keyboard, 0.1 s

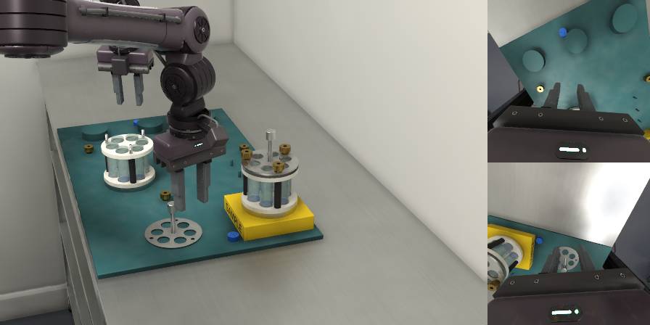R -86 617 1117, -1 100 0, -78 -1 -63, 35. L -249 623 1580, 2 99 10, 98 0 -17, 33. Base. Camera 748, 0 44 90, 100 0 0

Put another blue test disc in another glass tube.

L> f1 w8 q4
